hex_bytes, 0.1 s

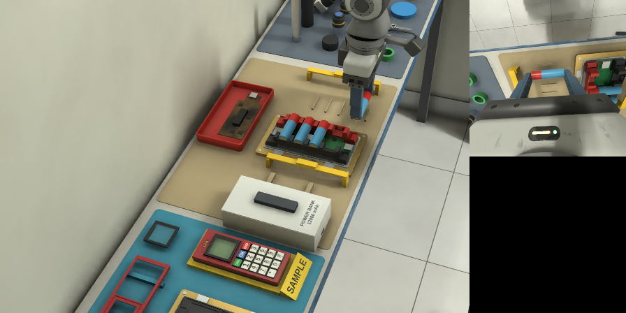R 175 858 1014, 0 100 0, -40 0 -91, 64. Camera 896, -5 70 71, 100 7 0

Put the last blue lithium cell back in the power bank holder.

7E48D778D80080080082A
